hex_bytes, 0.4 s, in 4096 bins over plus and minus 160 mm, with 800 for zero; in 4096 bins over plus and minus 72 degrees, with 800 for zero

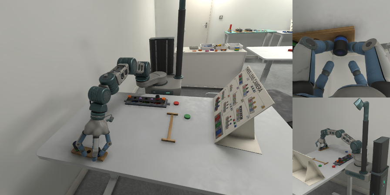R -266 518 409, -19 90 -39, 36 -31 -88, 53, tips 0 -33 157, 29 0 159, 0 39 158, -39 0 157. Base. Camera 568, -3 52 86, 100 7 0

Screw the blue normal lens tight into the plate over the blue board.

7F581E6A4800800800C39800800800800800800800800800800800800800800800
